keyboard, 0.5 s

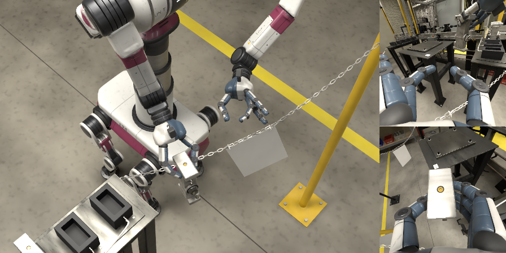R 32 1313 742, 42 56 -71, -89 9 -46, 34, tips 0 -28 145, 23 25 146, 0 25 146, -23 24 146. L 193 1382 974, -18 7 -98, -96 20 19, 30, tips 0 25 145, 23 -101 131, 0 -22 146, -23 -95 136. Camera 1552, 3 83 56, 100 -4 0

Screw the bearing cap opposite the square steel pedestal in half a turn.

R> a162 f3 s23 i1 q14 j5 x15 L> d12 r8 w31 i12 e19 j3 index 0 1 0 ring 0 -1 0
